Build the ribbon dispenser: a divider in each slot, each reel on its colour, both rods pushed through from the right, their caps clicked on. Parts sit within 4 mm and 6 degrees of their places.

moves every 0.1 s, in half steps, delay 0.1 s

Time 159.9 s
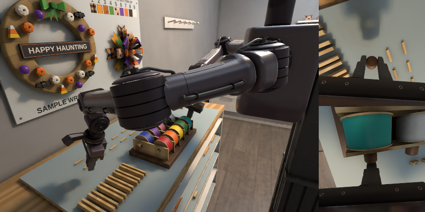C522 R537618479479597512416476549000e596520523 L432617387471595514447472580025e493528320

L616484511537494468500
L613484512538494469500
L613482512539494467500
L613480512539494467500
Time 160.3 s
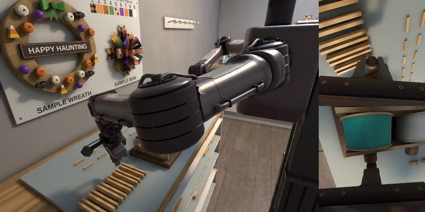C522 R537618479479597512416476549000e596520523 L457613390491592539436465568025e504527304

L611478511538492469500
L609480512537492471500
L602484514534494474500
L585488517528496478500
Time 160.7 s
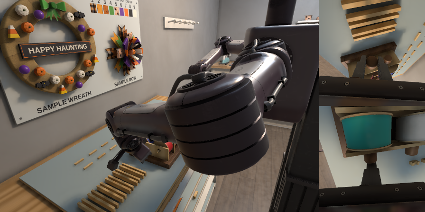C522 R537618479479597512416476549000e596520523 L481609392508577563424464554025e517524292

L554496521517498488500
L527504519507498494500
L512504512
hold
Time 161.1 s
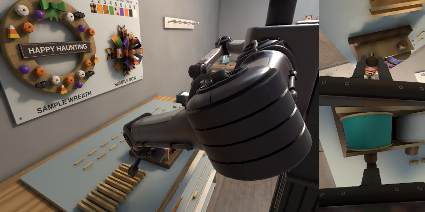C522 R537618479479597512416476549000e596520523 L493608396514567573419466547025e520523289

hold
hold
hold
hold
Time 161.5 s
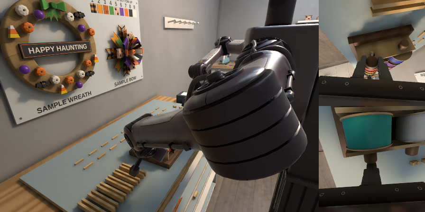C522 R537618479479597512416476549000e596520523 L494608396515566573419466547025e520523290

L500500500
L500500500
hold
L502498501
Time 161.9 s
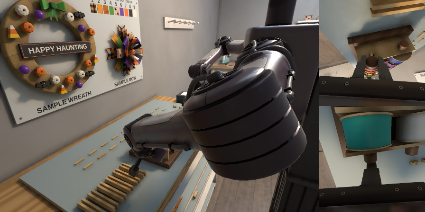C522 R537618479479597512416476549000e596520523 L493609396515567573419466547025e520523290

hold
L502502501
L500514504
L498526510
L494536517
L496536523
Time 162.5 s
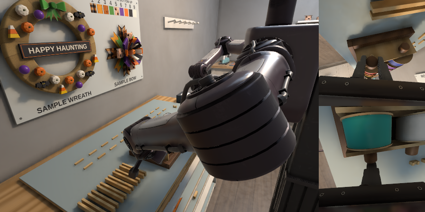C522 R537618479479597512416476549000e596520523 L493612397515566573419466547025e518525291

R502498496 L505520522
R501496494 L511504518
R500496491 L515498516
R500496491 L512498512
